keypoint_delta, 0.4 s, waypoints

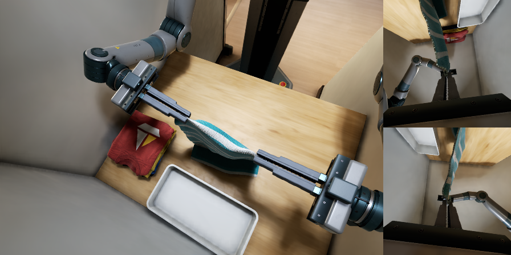R -74 448 185, 84 16 -52, 53 -1 85, 5. L 95 447 79, -83 23 51, -53 1 -85, 5. Camera 812, -12 94 33, 99 12 0

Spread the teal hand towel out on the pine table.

R511534521497503497502493503 L510534521500503497502494505
